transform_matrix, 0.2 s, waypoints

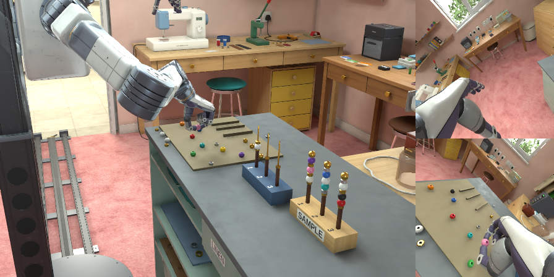R 430 -190 81, 0 0 -100, 96 28 0, 5, tips 18 32 106, 19 60 108, 7 45 64, -10 42 57, -21 41 52. L 500 375 385, 0 0 -100, -96 -29 0, 96, tips 15 12 123, 21 -106 124, 4 -106 125, -13 -107 122, -28 -104 102. Base. Camera -22 -1452 591, 33 87 -37, 93 -36 0
right matrix: -0.283 0.959 0.003 0.430 0.959 0.283 0.000 -0.190 -0.001 0.003 -1.000 0.081; gripper: 0.005; thumb: 0.018 0.032 0.106; index: 0.019 0.060 0.108; middle: 0.007 0.045 0.064; ring: -0.010 0.042 0.057; little: -0.021 0.041 0.052
left matrix: 0.288 -0.958 -0.001 0.500 -0.958 -0.288 -0.002 0.375 0.001 0.002 -1.000 0.385; gripper: 0.096; thumb: 0.015 0.012 0.123; index: 0.021 -0.106 0.124; middle: 0.004 -0.106 0.125; ring: -0.013 -0.107 0.122; little: -0.028 -0.104 0.102
base: 0.000 0.000 0.000

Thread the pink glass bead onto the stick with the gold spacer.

right matrix: -0.287 0.958 0.003 0.451 0.958 0.287 0.000 -0.240 -0.001 0.003 -1.000 0.108; gripper: 0.001; thumb: 0.017 0.034 0.105; index: 0.019 0.056 0.106; ring: -0.010 0.041 0.058; little: -0.021 0.040 0.053
left matrix: 0.288 -0.958 -0.001 0.500 -0.958 -0.288 -0.001 0.375 0.001 0.002 -1.000 0.385
